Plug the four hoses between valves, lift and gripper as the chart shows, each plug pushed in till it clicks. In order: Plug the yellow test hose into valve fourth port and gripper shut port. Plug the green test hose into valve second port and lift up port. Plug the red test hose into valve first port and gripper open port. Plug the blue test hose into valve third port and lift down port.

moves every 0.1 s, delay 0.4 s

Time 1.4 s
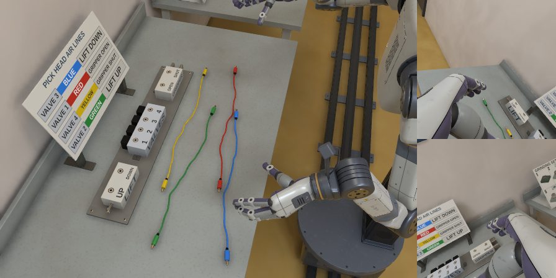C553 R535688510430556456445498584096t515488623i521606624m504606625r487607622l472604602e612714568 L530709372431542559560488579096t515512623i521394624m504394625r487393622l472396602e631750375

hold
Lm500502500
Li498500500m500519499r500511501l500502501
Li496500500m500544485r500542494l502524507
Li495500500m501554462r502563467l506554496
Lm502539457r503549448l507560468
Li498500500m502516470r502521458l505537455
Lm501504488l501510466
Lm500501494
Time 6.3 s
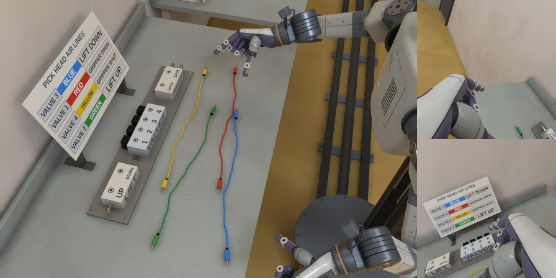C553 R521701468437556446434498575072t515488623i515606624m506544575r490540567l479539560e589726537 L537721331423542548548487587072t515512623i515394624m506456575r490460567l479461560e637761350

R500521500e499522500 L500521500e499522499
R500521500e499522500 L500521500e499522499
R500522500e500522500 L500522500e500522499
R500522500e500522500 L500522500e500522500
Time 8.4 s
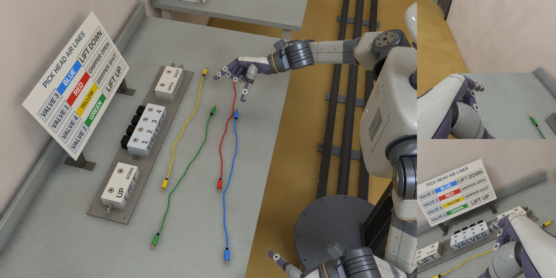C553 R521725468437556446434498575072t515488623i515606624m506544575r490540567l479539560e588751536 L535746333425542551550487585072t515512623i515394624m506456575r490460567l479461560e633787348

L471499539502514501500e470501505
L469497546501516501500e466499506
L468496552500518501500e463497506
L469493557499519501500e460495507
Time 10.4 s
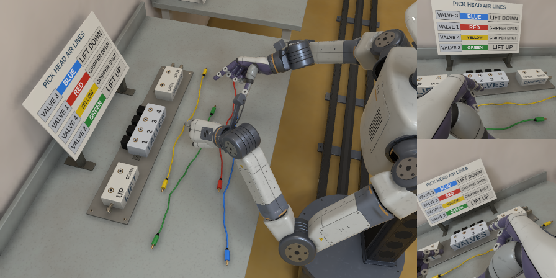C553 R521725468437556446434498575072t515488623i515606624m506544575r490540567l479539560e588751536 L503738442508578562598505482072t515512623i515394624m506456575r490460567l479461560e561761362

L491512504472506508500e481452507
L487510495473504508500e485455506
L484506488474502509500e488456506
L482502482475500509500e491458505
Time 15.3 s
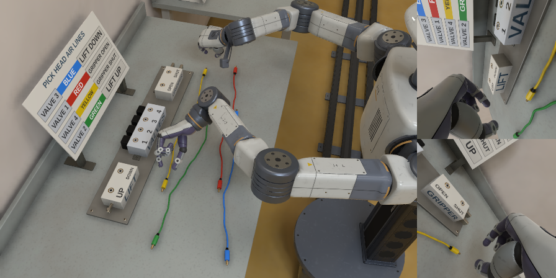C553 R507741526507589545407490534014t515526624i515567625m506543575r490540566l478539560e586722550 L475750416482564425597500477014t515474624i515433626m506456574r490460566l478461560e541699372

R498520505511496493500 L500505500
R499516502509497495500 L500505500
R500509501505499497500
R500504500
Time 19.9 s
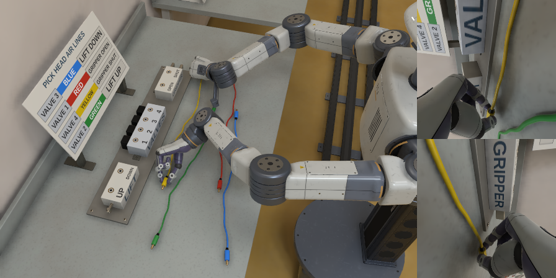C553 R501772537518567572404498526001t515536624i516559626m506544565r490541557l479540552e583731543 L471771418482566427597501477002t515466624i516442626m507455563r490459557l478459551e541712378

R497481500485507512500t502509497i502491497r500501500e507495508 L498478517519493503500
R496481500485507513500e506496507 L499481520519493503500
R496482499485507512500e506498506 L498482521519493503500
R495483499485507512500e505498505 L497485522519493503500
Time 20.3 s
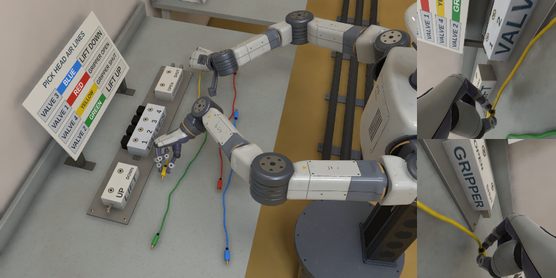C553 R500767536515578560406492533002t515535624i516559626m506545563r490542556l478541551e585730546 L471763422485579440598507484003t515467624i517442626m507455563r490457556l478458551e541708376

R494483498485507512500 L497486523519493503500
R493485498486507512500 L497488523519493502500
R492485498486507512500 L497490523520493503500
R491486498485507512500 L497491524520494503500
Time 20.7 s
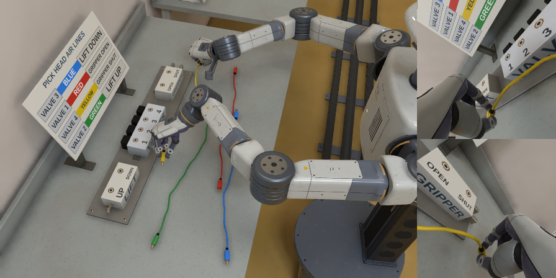C553 R498760535505591541412484545002t515535624i516559626m506545563r490543557l478542551e587729549 L470756431486591461599514497003t515467624i517442626m507455564r490457556l478458551e541706375

R491487497485507512500 L497493524519494503500
R490489497485507512500 L497493525519493503500
R488490497485507512500 L497494525519493503500
R487492497485507512500 L496495525520493503500
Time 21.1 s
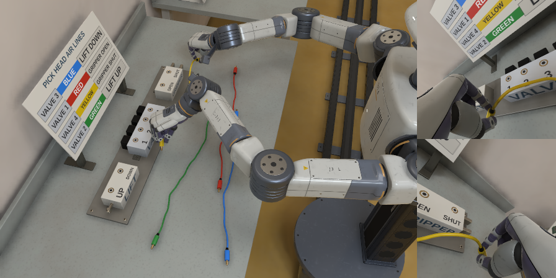C553 R495754534492597523420481557002t515535624i516559626m506545563r490543557l478542551e589729550 L469751441485598486598517511003t515467624i517442626m507455564r490457556l478458551e541706377

R486494496486507512500 L495497525520493503500t502491498e501507507
R486496496486507512500 L495498525520493503500e501507508
R486497497485507512500 L495499525519493503500
R485499497485507512500 L495500525519493503500
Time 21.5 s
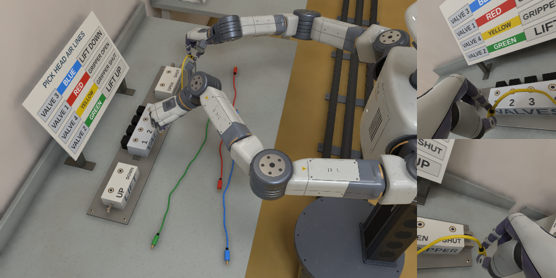C553 R490749532477597503429481568002t515535624i516559626m506545563r490543557l478542551e590731550 L467749452481598510596516524003t515467625i517442626m507455564r490457556l478458551e541709380

R484501498485507513500 L494501525519493503500
R485503498486507512500e502510497 L493503524519494503500
R486505499487506511500 L492505524518494503500
R485507499489505509500 L489507525513496502500e504505523
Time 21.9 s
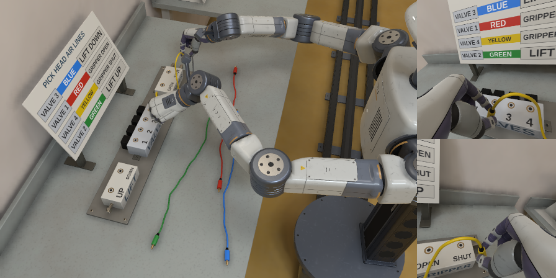C553 R484747530461591487439486578002t515535624i516559626m506545563r490543557l478542551e590734549 L465748463475591534592511538003t515466625i517442627m507455564r490457556l478458551e542712383

R483508501492504507500 L486509525507497501500e506495531
R483509502 L485509521t502490497e508493532
R485510503 L487509513t502488496i501512496
R491506501 L492505505t502487496i501513495m500500499
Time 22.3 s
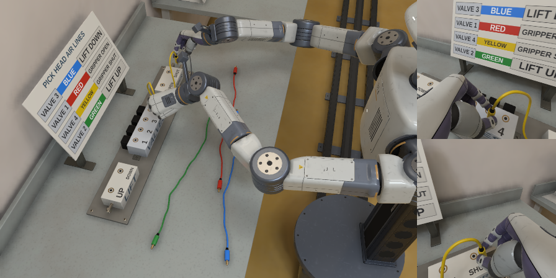C553 R477748529446580475449492585002t515535624i516559626m506545563r490543557l478542551e590738547 L462749473469579553588504547003t516466625i517442627m507455564r490457556l478458551e543718388

L497503501t502485495i502515494
L500500500500500501500t501491497i501510496
Lt501492497i502509497
R500501500 Li501509497
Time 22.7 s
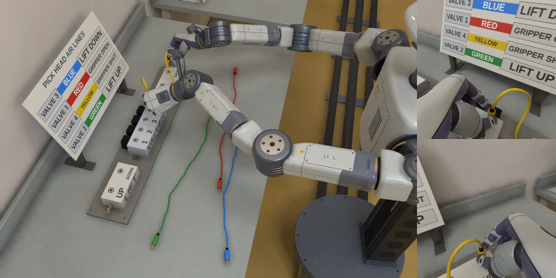C553 R470752529442576472451495587002t515535624i516559626m506545563r490543557l478542551e588740544 L456752481467577555587502549002t516466625i516442626m507455564r490457556l478458551e545717400

Lm500500501
Lt500491498
hold
hold
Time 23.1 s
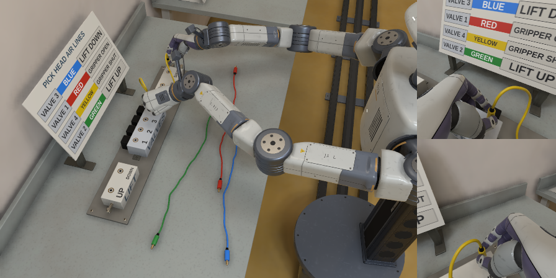C553 R470752529442576472451494587002t515535624i516559626m506545563r490543557l478542551e587740543 L456752481467576555587503549003t517466624i516442626m507455563r490457556l478458551e546717401

Rt503509498m500500501
hold
hold
R499502500499500501500 L499501499501500501500
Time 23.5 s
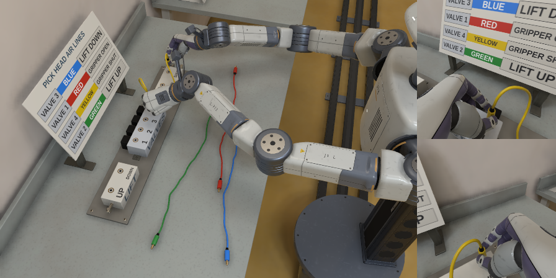C553 R470752529442576472451494587002t515535624i516559626m506545563r490543557l478542551e587741543 L456752481467577555587503549003t517466625i516442626m507455564r490457556l478458551e546717401

R499504500498500501500 L499503499501500503500
R499506500497500501500 L499506499502500505500
R499505500497500501500 L500507500502500505500
R500505500 L501507499502500504500
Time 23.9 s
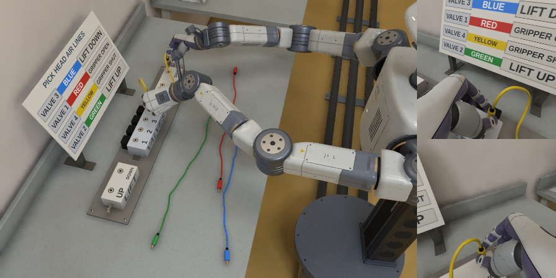C553 R470752529442576472451494587002t516535625i516559626m506545564r490543557l478542551e587741543 L456752481467576555587503549003t517466625i516442626m507455564r490457556l478458551e546717401

R500505500 L501507499501500503500
R500505500 L500506500
R500505500 L500505500t499491497
R500506500499500500500 L500506501
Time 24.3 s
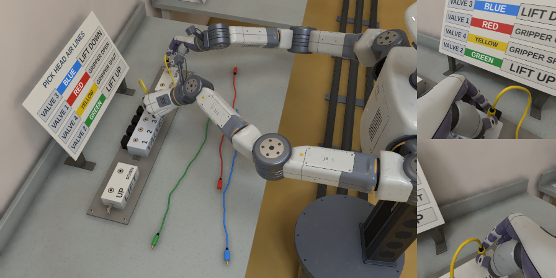C553 R469754529441574469451497587002t516535625i516559626m506545564r490543557l478542551e588742543 L456755481462573557587507549003t517466625i516442626m507455564r490457556l478458551e545720399

R500506500 L500507500
R500507500 L500507500
R500507500 L500508499
R499507500t500510497 Lt500490497i502511497
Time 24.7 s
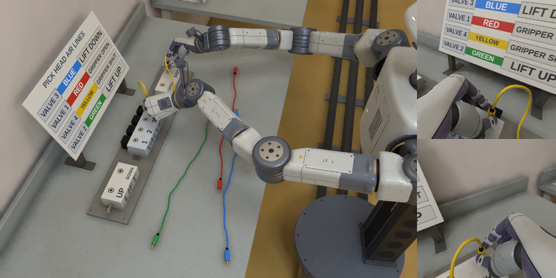C553 R469756529441574469451497587002t516535625i516559626m506545564r490543557l478542551e589743543 L456757480461572557587508549003t516466624i516442626m507455564r490457556l478458551e546721398

Rt500512496i501489496m500500499 L499506500t499488496i502513496m500500499
Rt499513496i501487496r500500499 Lt499487496i503515495
Rt500515495i502485495 Lt499485495i503516494
Rt500516494i503483494 Lt499484494i503518493
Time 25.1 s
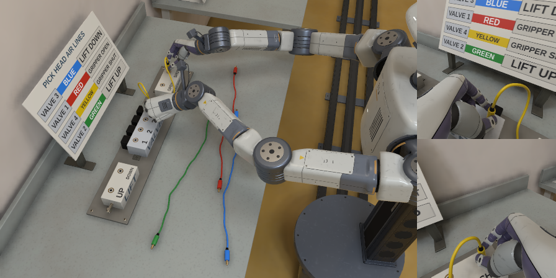C553 R470758529440574469451497587002t518535625i517559626m506545564r490543557l478542551e589744543 L456758480461572558587508549002t516466624i516442626m507455564r490457556l478458551e546722399

Rt500518494i503482493 Lt499483494
Li502518493
R499505500t501525489i504474488 L499505501t500475490i504526488
R499506500t503533483i507466482 L499506501t502467484i506534481
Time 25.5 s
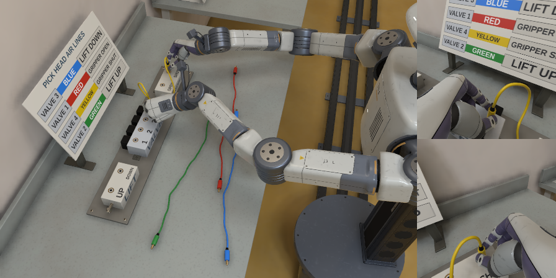C553 R470758529440574469451497587001t517536624i516559626m506545563r490543556l478542551e589744543 L456758480460572558587508549002t517466624i517443626m507455563r490457556l478458551e546722398

R499508499t503534483 L499508501
R499510499 L499510501t502467484i507534481
R499512499i507466481 L499510501
R499513500 L499513501
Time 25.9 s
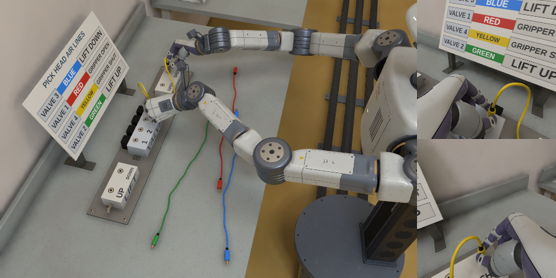C553 R470758529440574469451497587000t517536624i516558626m506545563r490543556l478542551e589744543 L456758480460571558587508549001t516465624i516443626m507455563r490457556l478458551e546722398

R498514499 L499514501
Rt502532483 L498513502
hold
R498513500
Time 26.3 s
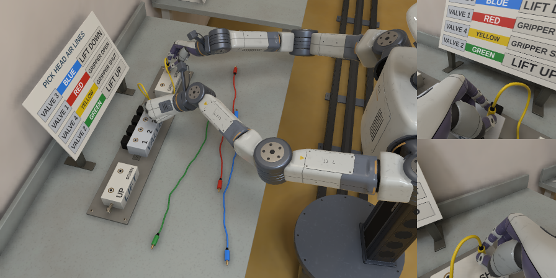C553 R470759529440573469451497587000t517537624i516559626m506545563r490543556l478542551e589744543 L456759480460571558587509549000t517464624i516443626m507455563r490457556l478458551e546723399

hold
Rt501531484i507465481
R497514499 L499514501
R498515499 L499515501
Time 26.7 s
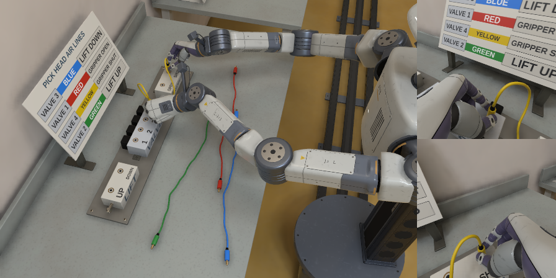C553 R470759529439573469451497587000t518537624i516559626m506545563r490543556l478542551e589745542 L456760481460571558587509549000t517464624i516443626m507455563r490457556l478458551e546724399

R498518498 L498518501
R497521499 L498520502
L498518503
R497517499
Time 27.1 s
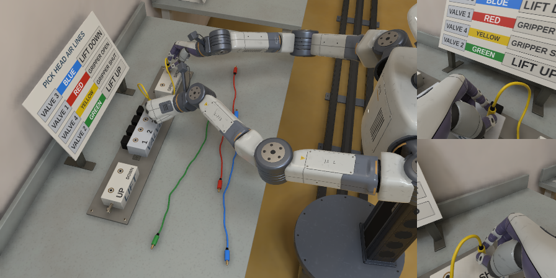C553 R470759529439573469451496587000t518537623i516559626m506545563r490543556l478542551e590745542 L456760480460571558587509549000t517464624i516443626m507455563r490457556l478458551e546724399

hold
hold
R498510499t501518493i504479492 L499509501t501482493i504521491e499498499
R499504500t500502500i500498500 L500503500t500498500i500502500
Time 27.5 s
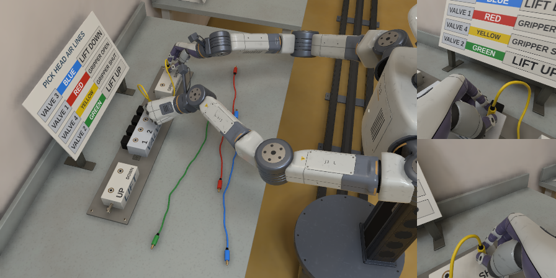C553 R470761529439573469451496587000t518537623i516559626m506545563r490543556l478542551e590746542 L456761480459571558587510549000t518464624i516442626m507455563r490457556l478458551e547724399

R498502500t499498500i499502500 L499502500t500502500i500498500
R500501500t498497499i497503499 L501502499t500504500i500497500
R508500504t498492500i498508499m500500502r500499502l500499501e508497508 L505499491t499509500i500491499m500500502r500501502l500500501
R518496509t498491500i498508499m500498504r500499504l501498503e516496516 L511496482t498510500i500490499m500502504r500502503l501502503
R527492510502499499500t498494501i498505500m500498507r500499503l501497504 L515493472498501500500t498505500i500494499m500501508r500503504l500501503
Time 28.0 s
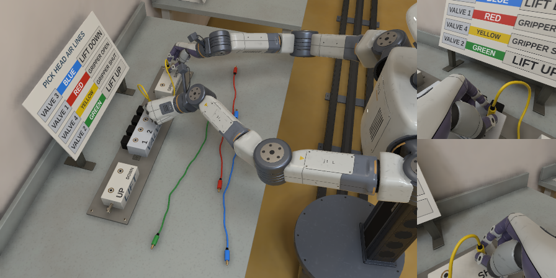C553 R470761529440574469451497587002t519535624i517561627m506545563r490543556l478542551e590745542 L456761480460572557587509549003t518465624i515440627m507455563r490457556l478458551e546723398

R530490507504498497500i499500500m500499507r500499506l501499505 L516491467495502499500i499499500r500501506l501502505
R527490501508496493500m500500505 L513490464489504498500m500500506r500501505l500500503e494488461
R521491495511495490500t499500500m500501504r500499504l500500503 L510491464485506498500t499499500r500500504l500500503e495481466
R517492490514494488500m500500502r500500502 L507492463482507497500i500501500l500500502e497479469
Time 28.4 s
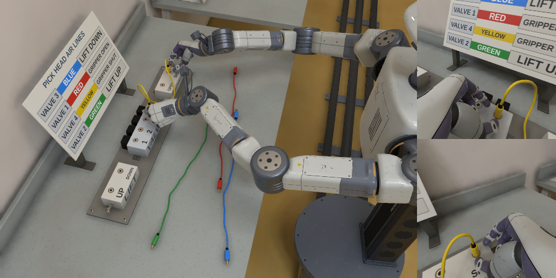C553 R474760531441574469451498587013t517528624i515568625m506543566r490541559l478540553e593745545 L459760476461572557587508549015t517474624i516432625m507456566r490458559l478460553e545724392

R515493486515494487500m500501502r500500502l500500502 L506493461481507497500m499500501r500500502e497480474
R514494483514493487500 L505494461480507497500e499480475
R512495481514493487500 L504495462481507497500m500500501l501500501
R511497480514494487500 L502495462481506497500
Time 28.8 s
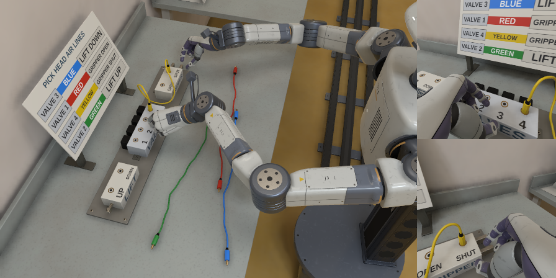C553 R485756531450583476446492584014t515527624i515568626m507543573r490540564l479539558e598741551 L464757461465581547590514542015t515474624i515432626m507457573r490460565l478460558e542720376

R510497478514494487500 L502496462481506497500
R510498478514494488500 L501497462480507497500
R509498478515494488500e490497493 L501498462481507497500e503484482
R509499478515494488500e481490487 L501499462481506498500
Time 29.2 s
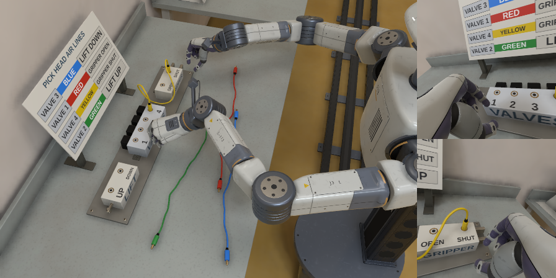C553 R491755525467594490437486576014t515527624i515568626m507544574r490540566l478539560e594737551 L466755445472592527594520529014t515473624i515432626m506457574r490460566l479461559e542712366

R508500477514494487500 L501499462481506498500
R508500477514494487500 L501500461481507497500
R508501476514493487500 L500500461481507497500
R507502476514494487500 L500501462481506497500
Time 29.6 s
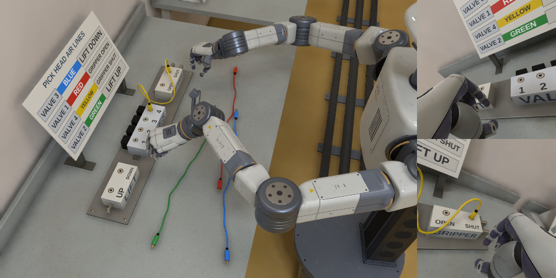C553 R496754517483598507428483568014t515527624i515568626m507544574r490540566l478539560e587734546 L467754429477597504596523515014t515473624i515432626m507457574r490460566l479461559e543706358

R507503477514494487500 L500502462481506497500e505488487
R507503477514494488500 L501503462481506497500
R508504477515493488500 L500502462481507498500
R507505476514494488500e483490478 L500504462481507498500
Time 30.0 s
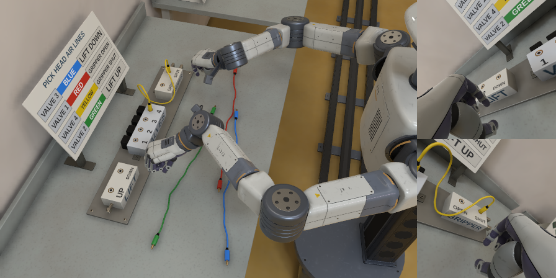C553 R500754507501596528419484556014t515527624i515568626m507544574r490540566l478539560e577730538 L468754410479595478598521498014t515473624i515432626m507457574r490460566l479460559e545701350

R507506476514494487500e482476480 L500505462481507498500
R506507476514494488500e481464480 L500507461481506497500
R507508478514494488500e483465479 L500507462481506497500
R506510481513494489500e485474476 L500509465483506498500
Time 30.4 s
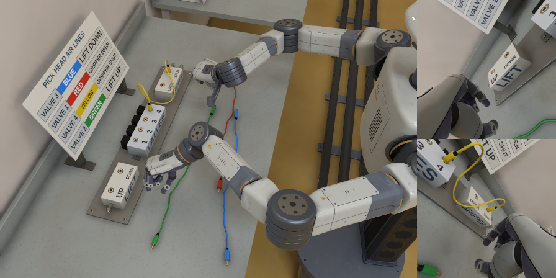C553 R503755500511589545413487547014t515527624i515568626m507544574r490540566l478539560e572728532 L468754396479588458598516486014t515473624i515432626m507457574r490460566l479461559e547698345

R505511484511495490500e488482477 L501510470484505498500
R503511489509496492500e492490482 L501512477487504498500
R502510494507497493500 L500512485490503499500
R501506498 L500509493495502499500
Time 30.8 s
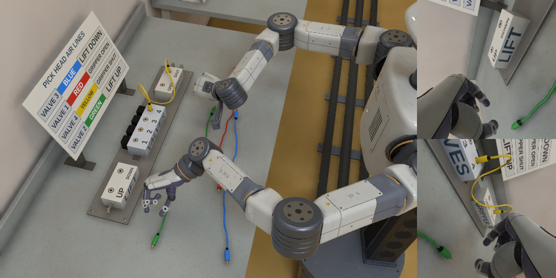C553 R507758491521573564407495537014t515527624i515568626m507544574r490540566l478539560e563715520 L468757378477574436596506473014t515473624i515432626m507457574r490460566l479460559e550697339

L500504498498501500500
R500500500500500500500 L500500500
hold
hold
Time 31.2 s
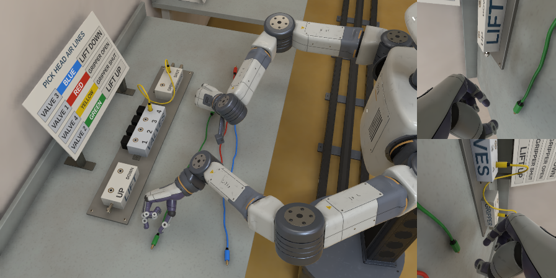C553 R508761488525564572405500533014t515527624i515568626m507544574r490540566l478539560e561712515 L468761371476565428595501468014t515473624i515432626m507457574r490460566l479460559e550698337

R500510500e499498498 L500509500
R500519500e498498495 L500518500
R500524500500501500500e497499492 L500524500
R499524499e498500493 L499524501
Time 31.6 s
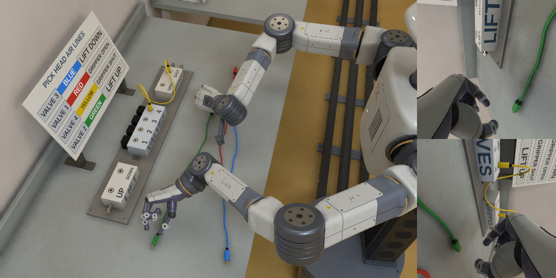C553 R508761488525564573405500532014t515527624i515568626m507544574r490540566l478539560e561713514 L468761371475564428595500468014t515473624i515432626m507457574r490460566l479460559e550698337

R500522500e498502494 L500523501
R500518500e499506496 L500519500
R500514500 L500515500
R500510500 L500510500
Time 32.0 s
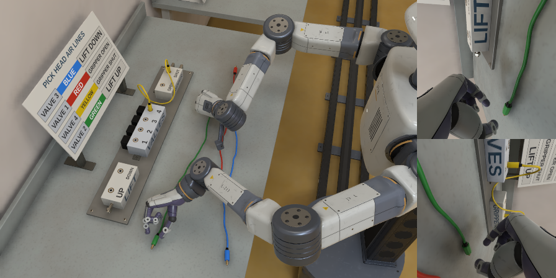C553 R508770488526564573406500533014t515527624i515568626m507544574r490540566l478539560e560712512 L468769371475564428595500468014t515473624i515432626m507457574r490460566l479460559e549702338

R500506500 L501506500
L500502500
Li500501500
R500503500i501499500 Lt501501501
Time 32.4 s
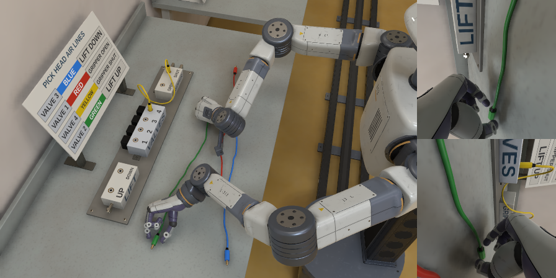C553 R508775488526564572406500533014t515527624i515568626m507544574r490540566l478539560e560714511 L468775371475564428595500468014t515473624i515432626m507457574r490460566l479460559e549705340

hold
Rt501504500i501494500 Lt501496501i501507500
Lt501495500
Rt501505500i501493499 Lt501494500i501507500
Rt501504500i501491499 Lt501494499i501508499
Rt501504500 Lt501495500i501509499
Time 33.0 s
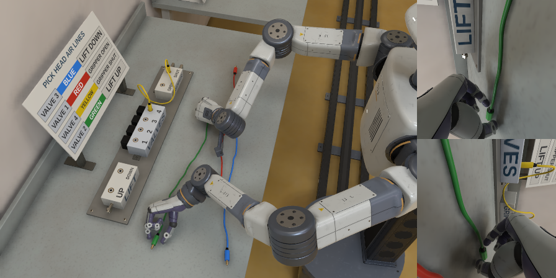C553 R508776488525564572406499534014t514527624i515568626m507544574r490540566l478539560e560715511 L468776371475564428595501468014t514473624i515432626m507457574r490460566l479461559e549706340

Rt501504500i501492499 Lt500495500i501508499
Rt501504500i502491499 Lt501498499i501505498
Rt500504500i501491499 Lt501492497i502511496m500500498r500500498l500500499
Rt500504500i501490499 Lt502486495i503517494m500500497r500500497l500500497
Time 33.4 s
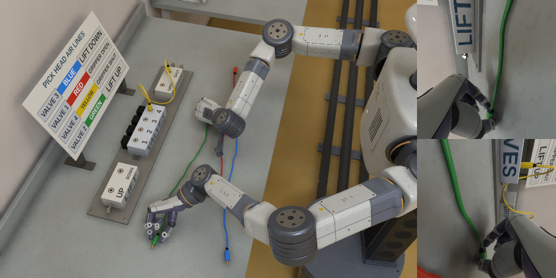C553 R508776488525564573406499533007t514532624i515565626m507544574r490540566l478539560e560715511 L468775371475564428595501468004t515467624i515439626m507457574r490460566l479461559e549706340

Rt500502499i501492498 Lt502483494i503518493m500500497r500500497
Rt501508497i502486495m500500498r500500498l500500498 Lm500500497r500500497l501500498
Rt502515494i503480492m500500497r500500497l501500497 Li503518493m500500497r500500497l501499498
Rt502517494i504478492m500500497r500500497 Lm500500497r500500497l501499498
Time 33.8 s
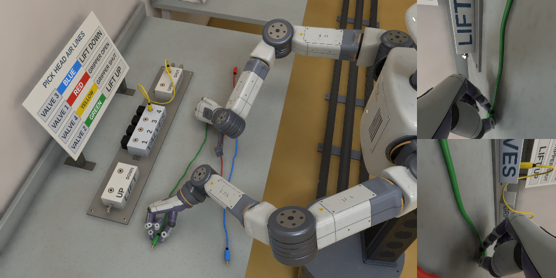C553 R507775488525564573406499533002t514535625i515562627m507544574r490540566l478539560e560715511 L468775371475564428595501468002t515466624i516442626m507456572r490460564l479460558e549706340

Rm500500497r500500497l501501497 Lm500500497r500500497l500500498
Ri504479492m500500497r500500497 Lm500500497r500500497l500500498
Rm500500497r500500497l500500498
Rm500500497r500500497l500500498 Lm500500497r500499498l500499498
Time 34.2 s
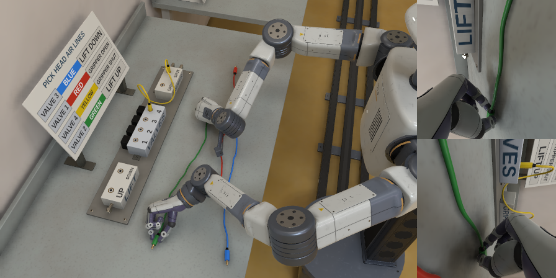C553 R507776488525564573406499533000t515537624i515560626m507544572r490540564l479539557e560715511 L468775371475564428595501468001t515465624i516442626m507456569r490460561l479460555e549706340

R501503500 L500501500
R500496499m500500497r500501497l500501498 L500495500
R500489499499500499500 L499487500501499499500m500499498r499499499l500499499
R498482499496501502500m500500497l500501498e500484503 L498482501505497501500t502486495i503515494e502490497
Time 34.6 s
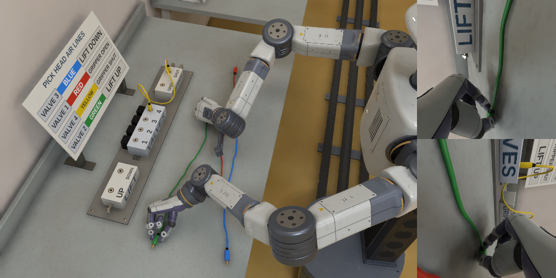C553 R507775488525564573406499533000t515537624i516560627m507544568r490540560l479540555e560715511 L468775371475564428595501468001t515465624i516442626m507456566r490460558l479460553e549706340

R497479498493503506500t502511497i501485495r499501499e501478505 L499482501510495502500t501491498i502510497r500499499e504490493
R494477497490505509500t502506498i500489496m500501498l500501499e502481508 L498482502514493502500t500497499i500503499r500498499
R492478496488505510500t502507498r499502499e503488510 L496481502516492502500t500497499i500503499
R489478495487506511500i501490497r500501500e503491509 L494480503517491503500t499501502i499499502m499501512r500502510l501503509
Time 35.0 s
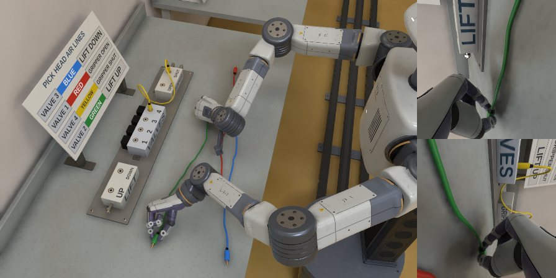C553 R507773488525564572406500533000t515537624i517559626m507544565r490541557l479541552e560714511 L467773371476565428595501469001t515465624i516442626m507455563r490459557l478458551e549705339

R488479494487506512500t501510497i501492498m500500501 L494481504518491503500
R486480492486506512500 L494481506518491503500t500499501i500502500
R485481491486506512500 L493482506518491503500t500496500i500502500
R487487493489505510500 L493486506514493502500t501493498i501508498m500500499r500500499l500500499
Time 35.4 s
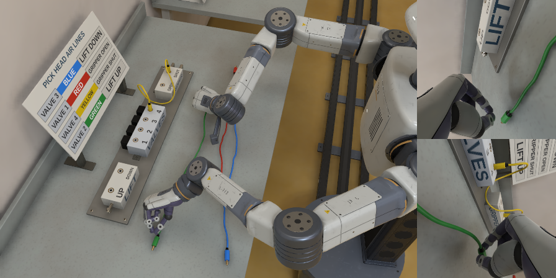C553 R505764486521577561408494540002t515534625i516558626m507545563r490543556l478542551e560707514 L467766373480577440597509479000t515460623i517448624m507455563r490457556l478458551e550702337

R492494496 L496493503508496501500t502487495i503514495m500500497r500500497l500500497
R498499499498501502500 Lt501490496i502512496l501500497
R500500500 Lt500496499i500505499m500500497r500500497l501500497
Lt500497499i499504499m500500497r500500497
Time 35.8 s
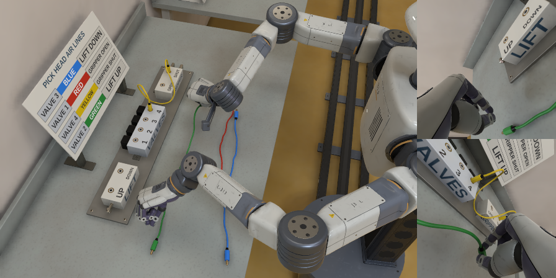C553 R499757482511589543414487549002t516535624i516559626m507545564r490543556l478542551e561704517 L464759375483589458598516494000t515460625i516448626m506456574r490460566l479461560e552701334

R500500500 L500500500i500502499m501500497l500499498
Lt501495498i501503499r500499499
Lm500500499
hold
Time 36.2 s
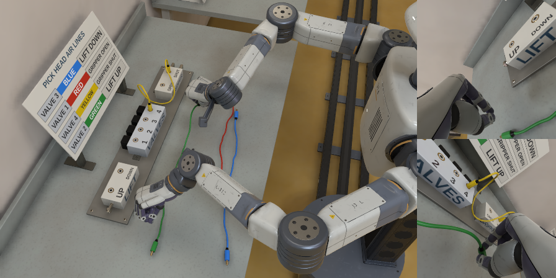C553 R497756481509591540415486551002t516535624i516559626m507545564r490543556l478542551e562705517 L463758376483591462599517497000t514461625i517450625m506456571r490460562l479461556e552701334

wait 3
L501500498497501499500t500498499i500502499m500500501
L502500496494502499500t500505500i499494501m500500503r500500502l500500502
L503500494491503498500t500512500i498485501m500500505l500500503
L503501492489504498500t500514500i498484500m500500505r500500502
